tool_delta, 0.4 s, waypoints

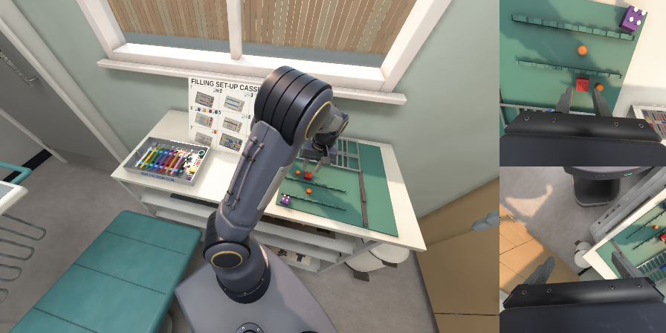R 449 312 67, 0 100 0, -62 0 78, 110. L 239 552 428, -1 100 0, -97 -1 23, 38. Base. Head 52 52. Camera 621, 0 78 62, 100 0 0

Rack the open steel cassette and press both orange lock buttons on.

R500500500500500500500 L500499506500500499500 B500500500
